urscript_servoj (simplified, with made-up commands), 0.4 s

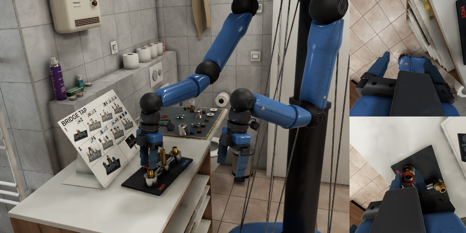R joints -20 44 46 0 -80 2, 673 5 1000, 16 6 -99, 32 -95 0, 36. L joints 0 1 117 0 -106 0, 464 215 1027, 20 0 -98, 0 -100 0, 94. Torso joints 831. Base. Camera 1003 980 1564, -39 -85 -36, -90 44 -7
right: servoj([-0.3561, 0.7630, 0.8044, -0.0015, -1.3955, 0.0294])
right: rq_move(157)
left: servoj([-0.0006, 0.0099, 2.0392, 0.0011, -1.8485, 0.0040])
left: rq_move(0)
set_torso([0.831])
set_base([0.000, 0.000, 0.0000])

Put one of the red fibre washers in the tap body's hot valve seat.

right: servoj([-0.3549, 0.7755, 0.7304, -0.0016, -1.3317, 0.0285])
right: rq_move(173)
set_base([0.000, 0.000, 0.0001])
